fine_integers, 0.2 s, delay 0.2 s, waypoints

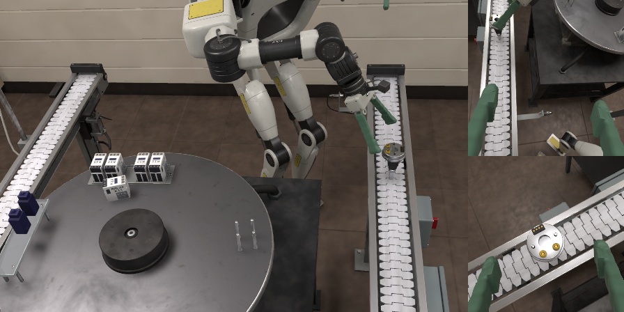R 720 -183 148, 48 22 -85, 42 -91 0, 124. L 395 56 356, 28 -62 -73, -85 -51 11, 124. Camera 1493 -1121 1203, -64 36 -68, 58 81 -11
71950,-18305,14823,-28436,-6313,-8081,12400,39460,5558,35591,22609,-12214,8045,12400

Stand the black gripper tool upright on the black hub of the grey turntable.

73920,-17273,11823,-28428,-6302,-8093,9548,39473,5549,35580,22603,-12216,8041,12400
